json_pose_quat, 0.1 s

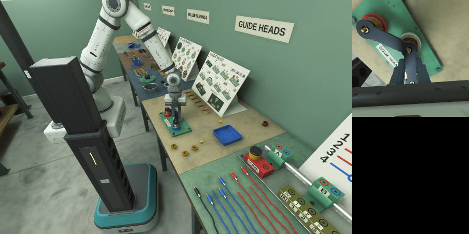R -18 -435 71, -1 0 -100, -20 -98 0, 21. Base. Camera -805 -400 637, 80 -3 -59, -8 -99 -6
{"arm": {"position": [-0.018, -0.435, 0.071], "rotation": [0.000, -0.995, 0.098, 0.003], "gripper": 0.021}, "base": [0.000, 0.000, 0.000]}

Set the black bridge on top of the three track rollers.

{"arm": {"position": [-0.018, -0.435, 0.058], "rotation": [0.001, -0.995, 0.098, 0.002], "gripper": 0.010}}
